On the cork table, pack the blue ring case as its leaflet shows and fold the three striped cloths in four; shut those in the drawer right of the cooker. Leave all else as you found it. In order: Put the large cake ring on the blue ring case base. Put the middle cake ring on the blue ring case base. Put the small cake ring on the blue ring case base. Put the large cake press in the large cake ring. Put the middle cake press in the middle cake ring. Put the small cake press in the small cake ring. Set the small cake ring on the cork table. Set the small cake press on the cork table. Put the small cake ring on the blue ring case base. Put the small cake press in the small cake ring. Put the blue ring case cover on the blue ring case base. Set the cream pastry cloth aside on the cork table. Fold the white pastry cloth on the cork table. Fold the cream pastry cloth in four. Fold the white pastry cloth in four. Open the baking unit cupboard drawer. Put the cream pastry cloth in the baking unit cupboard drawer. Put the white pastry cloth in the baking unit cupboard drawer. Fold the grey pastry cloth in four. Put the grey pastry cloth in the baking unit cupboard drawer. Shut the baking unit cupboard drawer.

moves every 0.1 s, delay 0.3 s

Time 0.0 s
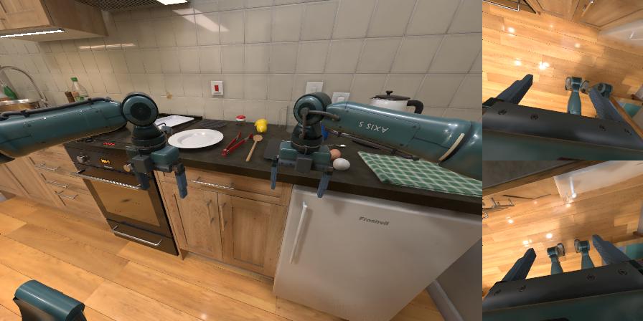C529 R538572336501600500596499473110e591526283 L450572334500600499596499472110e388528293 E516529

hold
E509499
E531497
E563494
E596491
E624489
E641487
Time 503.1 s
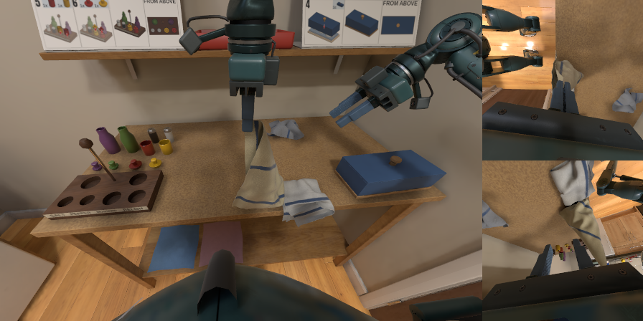C542 R561550345436577505492500400040e624540279 L503543320500600500513500599002e437487284 E494541

L491510503501514504500
L491511506502514504500
L491512506502514503500e497503502
L491512505501514503500
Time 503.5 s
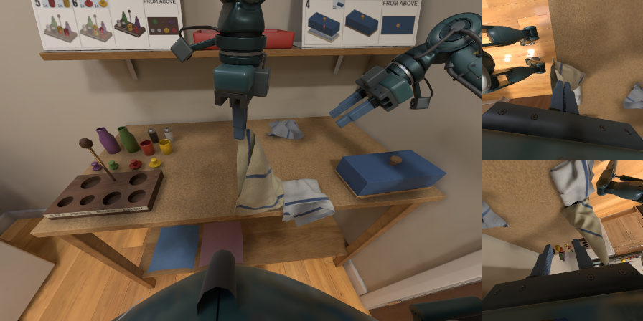C542 R561550345436577505492500400040e624540279 L500546318498600501527499596002e434488284 E494541

L491512506502514504500
L491512506502514504500
L491512507502514503500
L491512508501514503500
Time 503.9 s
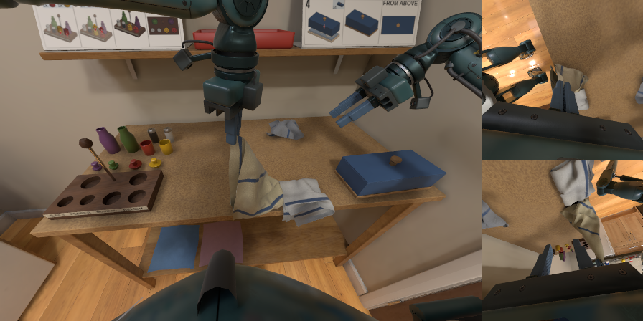C542 R561550345436577505492500400040e624540279 L495552321492600505549499587002e432490286 E494541

L492513511501510503500
L493513514502506502500
L493513517502504501500
L493513518502504501500
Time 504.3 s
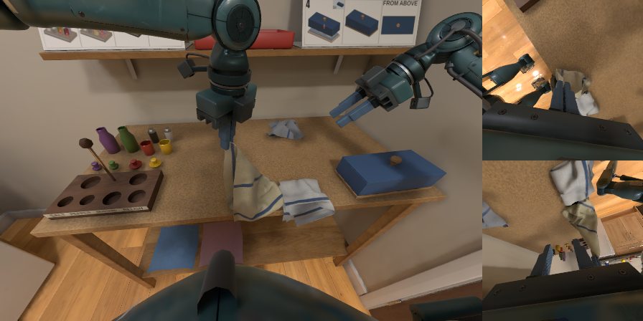C542 R561550345436577505492500400040e624540279 L492556324490599509564500577002e430493288 E494541

L493513518502505502500
L493513518502505502500e501506504
L493513518501504501500e501506504
L493514518501504501500
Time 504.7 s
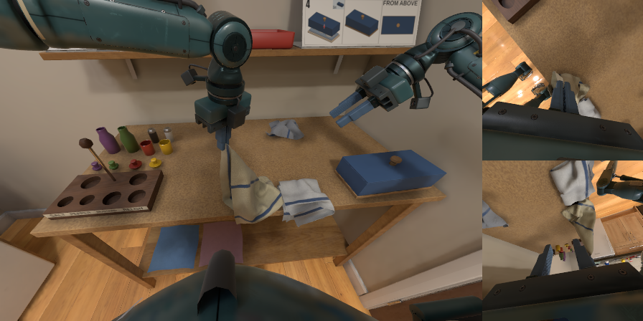C542 R561550345436577505492500400040e624540279 L489563332488598512569500572002e430497291 E494541

L493514518502504501500
L493513518502505501500
L492513518502505502500
L492513518502504502500
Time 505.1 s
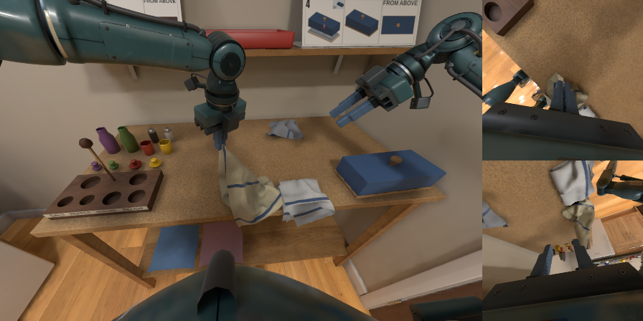C542 R561550345436577505492500400040e624540279 L486569340487598515574500568002e430501293 E494541

L493514517501504501500
L493513518501504501500
L492514518502504501500
L493514517502503501500
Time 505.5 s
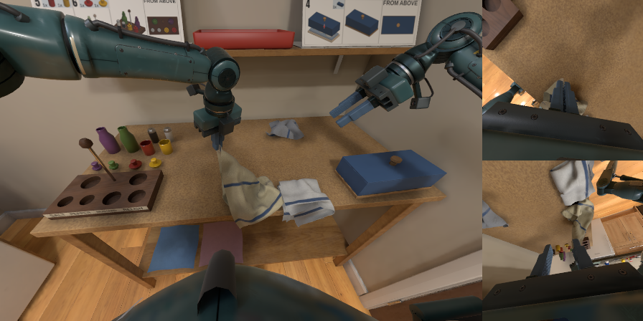C542 R561550345436577505492500400040e624540279 L482574347486597518578500563002e430505296 E494541

L492513517502503501500
L492513517501503501500e503508504
L492514517501503501500
L493514517501503501500
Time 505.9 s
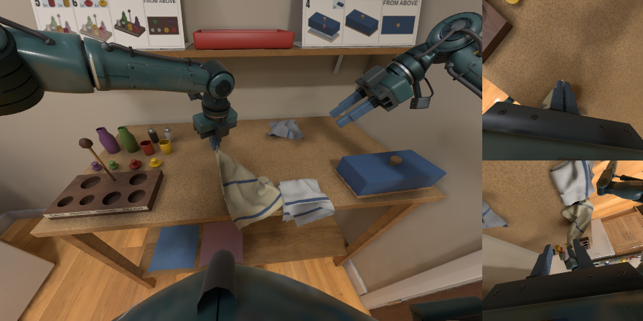C542 R561550345436577505492500400040e624540279 L480579354485597521581500559002e430509297 E494541

L492514517502503501500
L493513517
L493513517502503501500
L493514517502503501500
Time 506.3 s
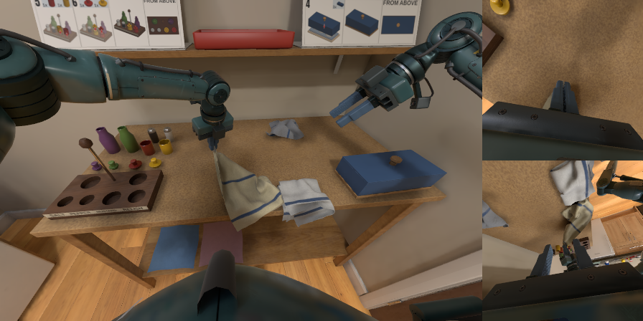C542 R561550345436577505492500400040e624540279 L476585361485596523583500556002e431513299 E494541

L493513515502503501500
L493511513
L495507509501502500500
L497504506500501500500
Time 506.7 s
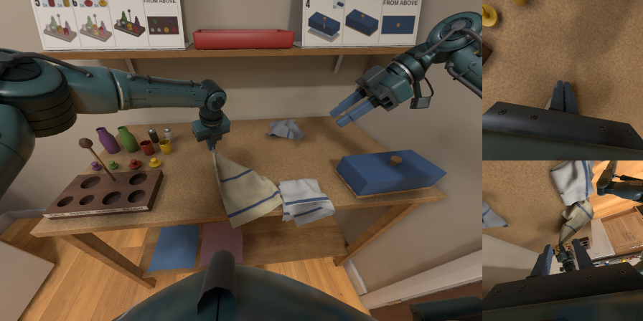C542 R561550345436577505492500400040e624540279 L473592369484595526585500552002e432520302 E494541

hold
hold
hold
hold
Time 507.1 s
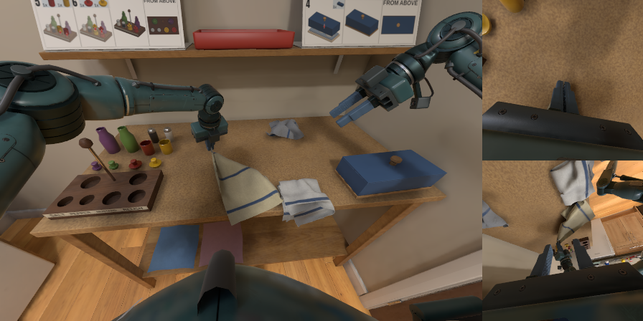C542 R561550345436577505492500400040e624540279 L471594372485595527586500551002e432522302 E494541

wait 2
R491503494499505499500e503497494 L501501503501500500500
R482506489499509498500e505496491 L501502506501500501500
R479507487499511497500 L501502507502500501500
R479507488498512497500 L501502508502500501500
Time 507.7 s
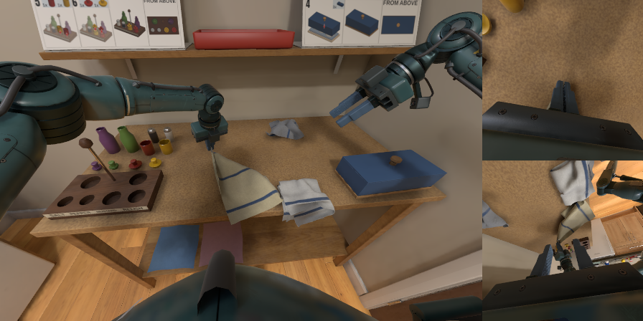C542 R561550345436577506491500400040e624539278 L471594372484595527586500551002e433522302 E494541

R479507488498512497500 L501501508502500501500
R479507488499512497500 L501501508
R479507487499512497500 L502501508502501501500
R479507487499511497500 L502501507
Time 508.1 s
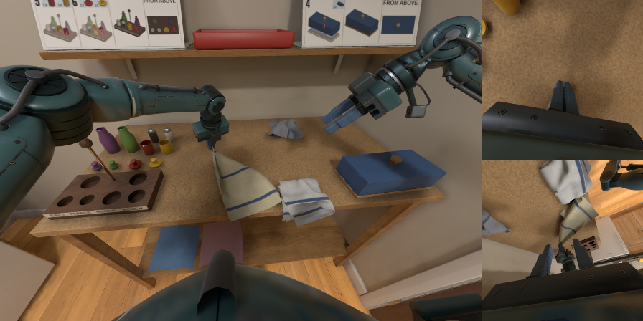C542 R553552340441579513477499403040e626539276 L472594375483594529586500551002e435523303 E494541

R479507488498511498500 L501501506502500501500
R479507488498512498500 L501501506502500501500
R479507487499512497500 L501501505
R480507487499511497500
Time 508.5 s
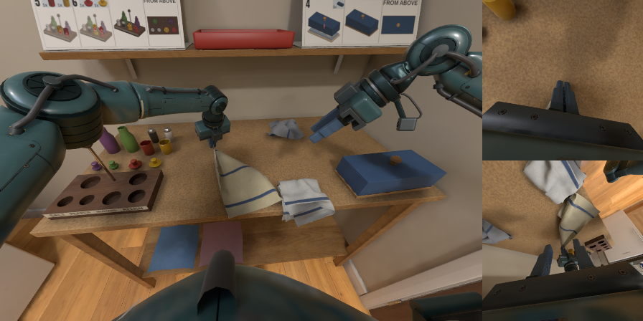C542 R543556334449583523458499409040e625538276 L472595379482593531586500550002e438525304 E494541

R480508488498511497500 L500500501
R480510489498512497500
R479513490498511498500
R479515491498511499500
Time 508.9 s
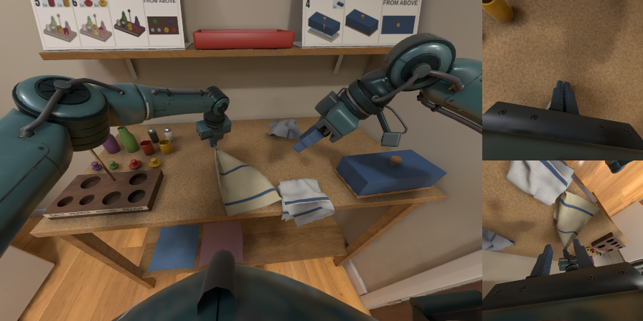C542 R535558329455585529445500416040e623537280 L473595380481593533586500550002e439526304 E494541

R479517492498511499500e482496520
R479519493497510499500
R479519493497510499500
R479520493498510499500
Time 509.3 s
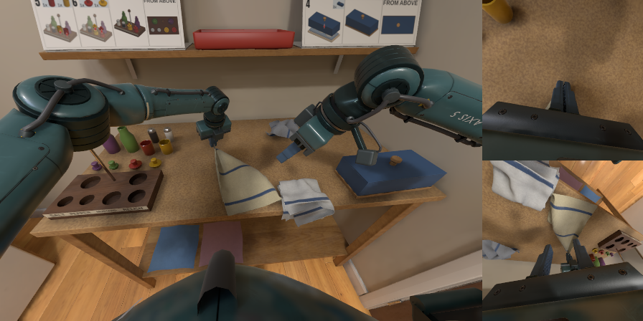C542 R527564325464587533432500427040e617536288 L473595380481593533586500550002e439526304 E494541

R479519493498510499500
R480519493498510499500
R480519494498510498500
R479519493498510499500
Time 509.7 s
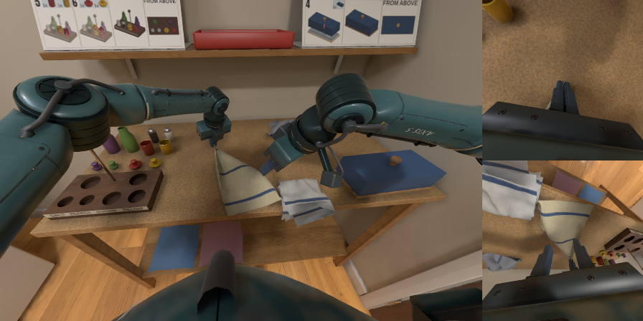C542 R516573322472589536420499440040e605537300 L473595380481593533586500550002e439526304 E494541

R479519493498511499500
R480519493498511499500
R479519493497510499500
R480518493497510499500
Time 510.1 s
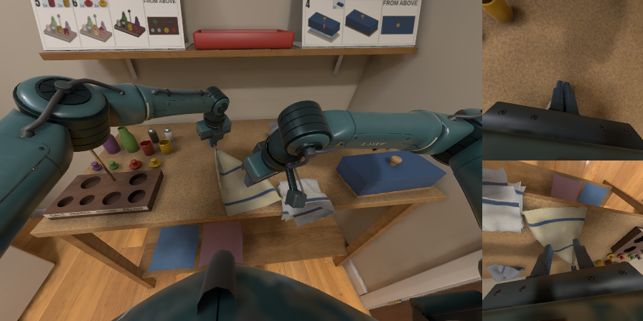C542 R509580319478590537413499450040e596538306 L473595380481593533586500550002e439526304 E494541

R482517493498510498500
R484515494499509499500
R489510496499506499500
R493506498499502500500
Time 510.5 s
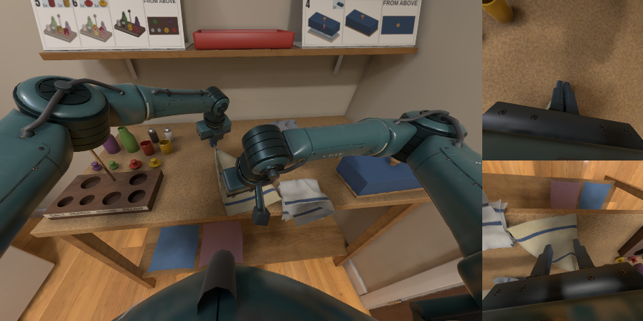C542 R500588316485592536406499465040e582542312 L473595380481593533586500550002e439526304 E494541

R497503499
hold
hold
hold
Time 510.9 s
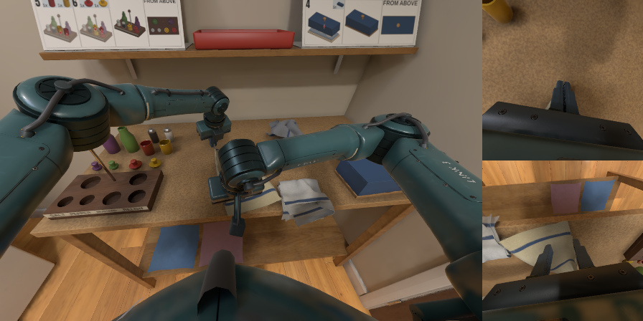C542 R495593314490593536404500474040e573545315 L473595380481593533586500550002e439526304 E494541

R498506501499499500500
R496513502497499499500e496504500
R495516503497499499500e495506500
R495516503497499499500e496507500
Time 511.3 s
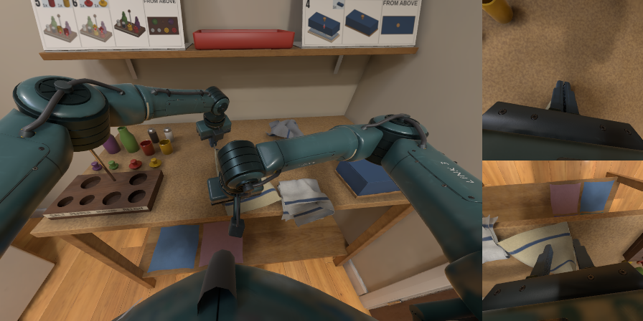C542 R494594314490593535404500473040e573545315 L473595380481593533586500550002e439526304 E494541

R496516502496498499500e498507500
R496515502496498499497
R496514502497499499500
R496513501497499499500
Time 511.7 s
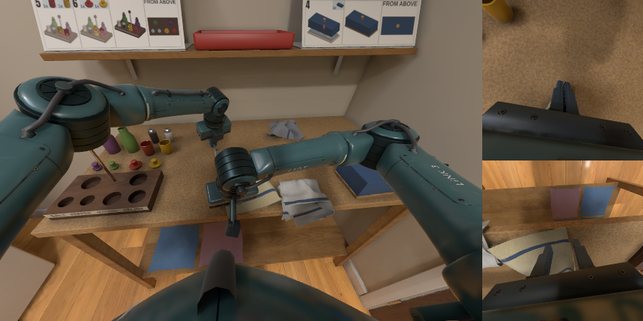C542 R493601315491595531404500472040e572548315 L473596380481593533586500550002e439527304 E494541

R498511501
R499508501
R499506501
R499504500
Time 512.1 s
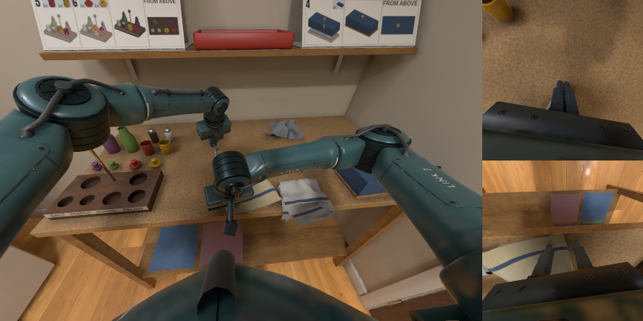C542 R491607316492596526405500470037e570551314 L473595380481593533586500550002e439526304 E494541

R500502500
R500503500
hold
hold
hold
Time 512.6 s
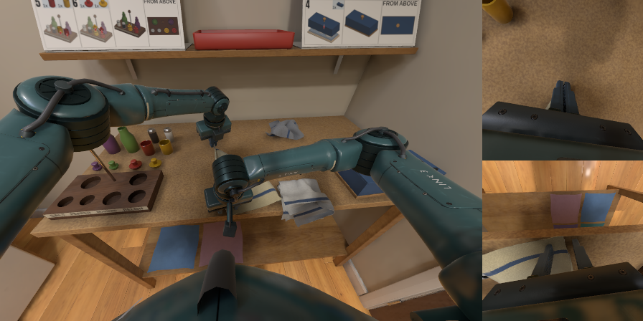C542 R491608316492596527405500470037e570552314 L473595380481593533586500550002e439526304 E494541

R501502500500500501496
R502502501500500501490
R502502501
R502502500499500500495
R503502501
R502502501500500501494
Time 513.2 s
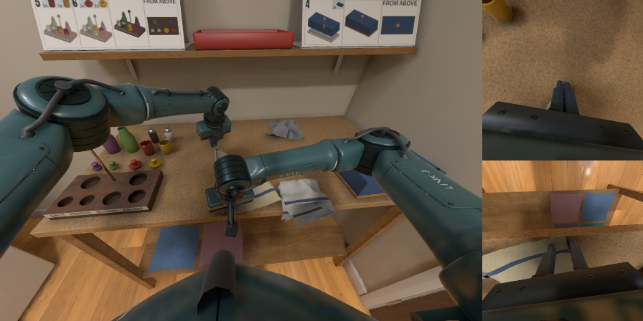C542 R491608316492596527405500470027e571552314 L473595380481593533586500550002e439526304 E494541

R503502501
R504502501500500500495
R504502501
R504502501
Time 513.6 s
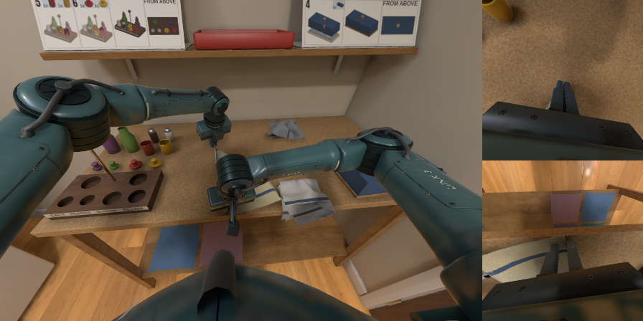C542 R492608317491596527405500470017e572552314 L473595380481593533586500550002e439526304 E494541

hold
hold
R502502500499500499494
R503502500499500499494
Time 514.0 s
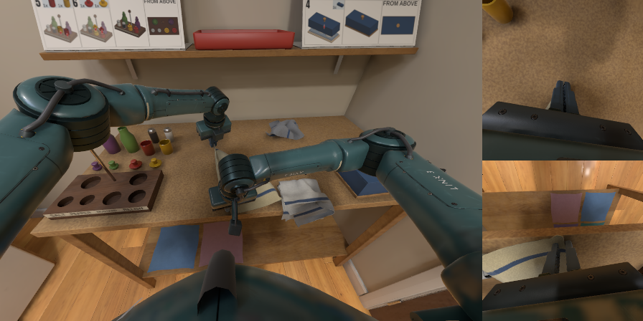C542 R493608317491596527405499469013e573552314 L473595380481593533586500550002e439526304 E494541

hold
hold
hold
hold
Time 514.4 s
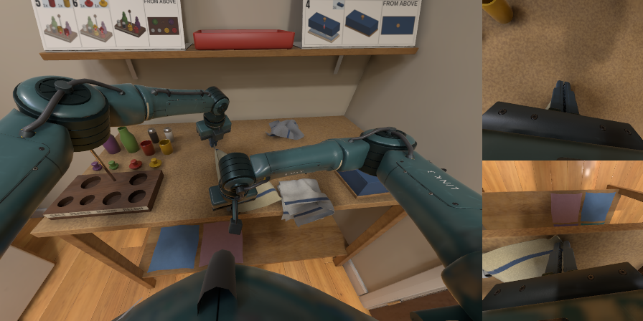C542 R493608317491596526405499469005e573552314 L473595380481593533586500550002e439526304 E494541

hold
R502503498499500500495
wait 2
R500503497499500499500
R500502498
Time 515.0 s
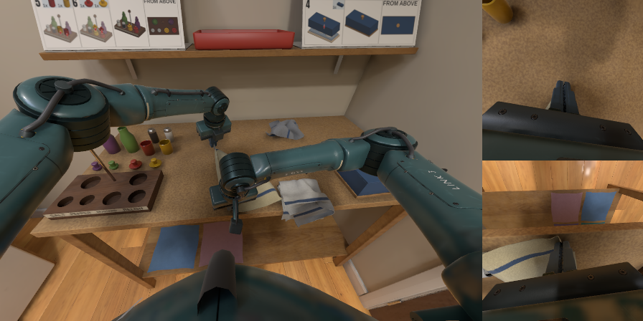C542 R494608318491596527405499469002e574551314 L473595380481593533586500550002e439526304 E494541

R501500498
R501496499
R501492500
R502489501
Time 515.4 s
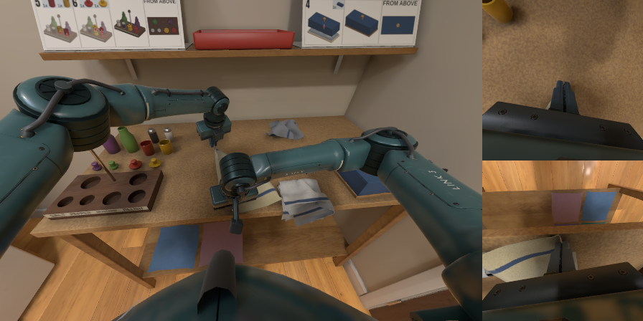C542 R494608318491596527405500470002e574551314 L473595380481593532586500550002e439526304 E494541

R502487501
R502488501
R501489501
R501492502
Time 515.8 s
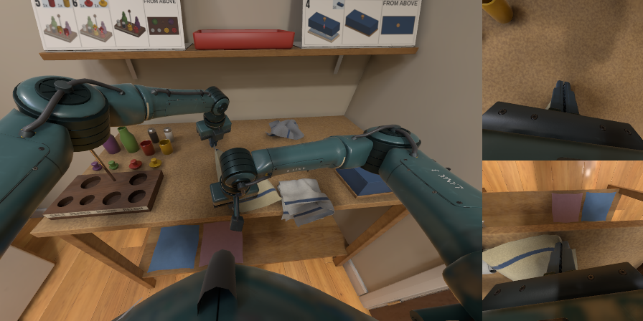C542 R494605318491596526405500470002e574550314 L473595380481593533586500550002e439526304 E494541

R501496502
hold
R500499500
hold
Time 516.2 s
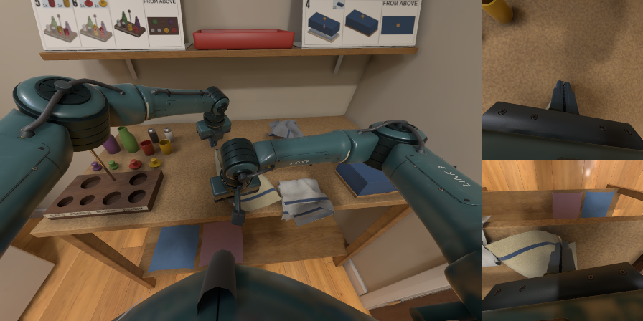C542 R495600318491596526405500469002e575547314 L473595380481593533586500550002e439526304 E494541

hold
hold
hold
hold
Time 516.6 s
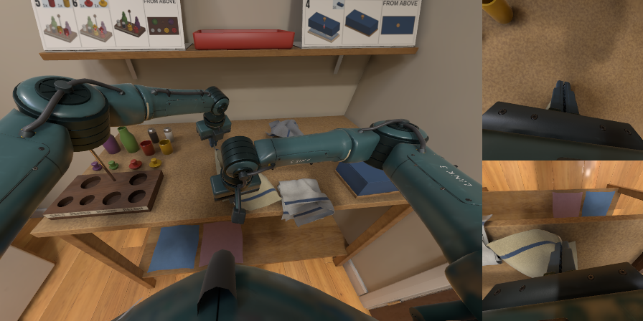C542 R495600318491596526405500469002e575547314 L473595380481593533586500550002e439526304 E494541

R500501500
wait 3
R502494500501497500500 L501494495498498499500
R505488501502494501500 L501488490497497498500e498488498
R507485502503493501500 L501484488497496498500
R507485502502493501500 L502485487497496498500
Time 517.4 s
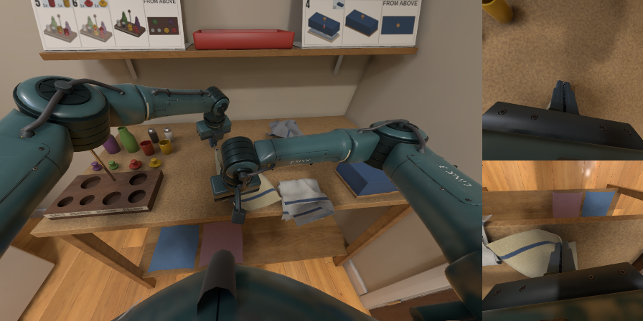C542 R495600318491596526405500469002e575547314 L473595380481593532586500551002e439526304 E494541

R506486502502493501500 L502486487497496498500
R506486502502493501500 L502485487496497498500
R507485502502493501500 L502485488496497498500
R507485502502493501500 L502485488497496498500
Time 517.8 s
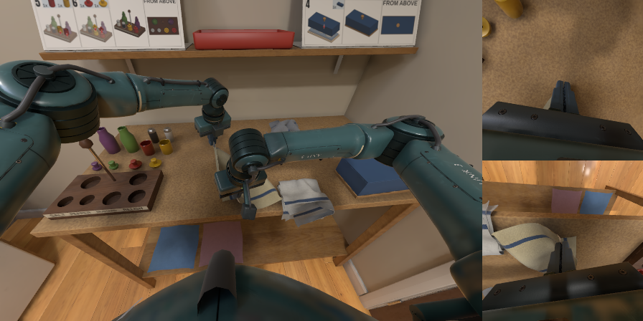C542 R497594319488595528408500461002e579544313 L473589376483594528583499555002e438521303 E494541

R506486502502493501500 L502485488497496498500
R506486502502493501500 L502486487497496498500
R506487502502493501500 L501486487496496497500
R507487502503493501500 L501487486496496497500
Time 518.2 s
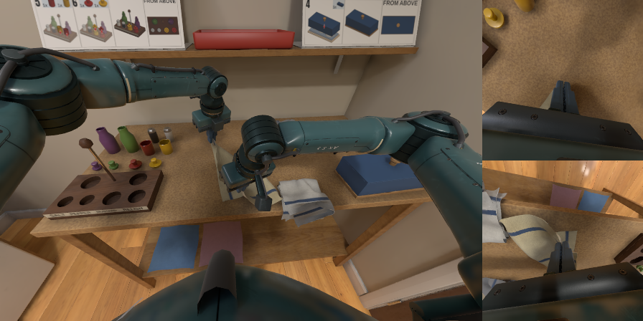C542 R501587320483594529413499450002e586541311 L474582370484596522580500560002e435516301 E494541

R508489503502491501500 L500488485497494497500
R509491504501488502500e519496490 L499489482498491497500e491487494
R509493504501487502500 L498490481498490497500
R509493504502486502500 L498491480497490497500
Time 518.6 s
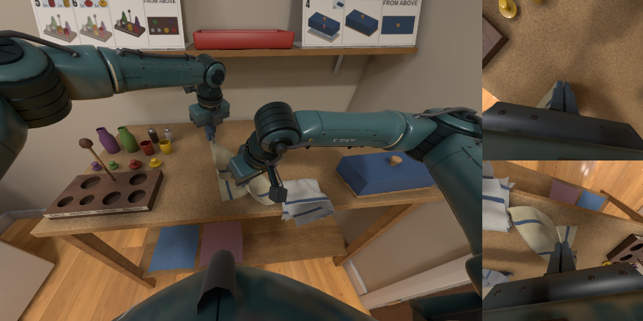C542 R503582321478593531419500441002e592539308 L475577364487598516576500565002e432513299 E494541

R509493504502486502500 L498491480497490497500
R510494505501487501500 L499491480498490497500
R510494505501487501500 L499491479497490497500
R509494504501486502500 L498491480497490496500
